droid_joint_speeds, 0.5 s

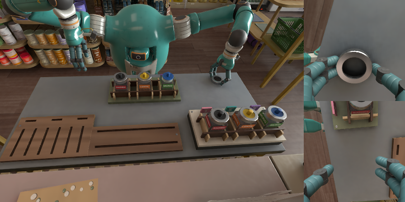R joints 146 89 -87 116 127 -103 63, 370 -247 183, -1 1 -100, 100 -5 -1, 74, tips 0 -46 145, 12 45 147, -12 45 147. L joints 118 119 -91 128 -73 87 52, 339 406 19, 0 -1 -100, 95 32 0, 54, tips 0 37 145, 12 -35 146, -12 -35 146. Torso joints 419. Base. Camera 941 -35 595, -63 9 -77, 10 99 4

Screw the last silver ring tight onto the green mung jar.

[0.00, 0.00, 0.00, 0.00, 0.00, 0.00, 0.00, 0.41, 0.000, 0.000, 0.000, 0.000, 0.000, 0.000, 0.000, 0.000, 0.000, 0.13, -0.19, 0.25, -0.02, 0.22, 0.21, 0.31, 0.69, 0.000, -0.004, -0.002, 0.000, 0.007, -0.002, 0.000, 0.003, -0.001, 0.000, 0.000, 0.000, 0.000]
